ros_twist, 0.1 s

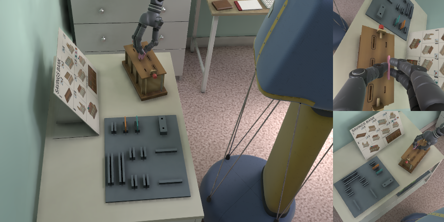R 652 -155 979, 19 55 -81, 80 40 45, 0, tips 0 -10 176, 15 10 177, -15 10 177. Camera 465 1281 2110, 3 -69 -73, -99 -10 6

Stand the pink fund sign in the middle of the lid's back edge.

twist: {linear: {x: -0.009, y: -0.003, z: -0.024}, angular: {x: 0.05, y: 0.09, z: 0.00}}
gripper: {position: 0.000}
thumb: {thumb_x: 0.000, thumb_y: 0.000, thumb_z: 0.000}
index: {index_x: 0.000, index_y: 0.000, index_z: 0.000}
middle: {middle_x: 0.000, middle_y: 0.000, middle_z: 0.000}
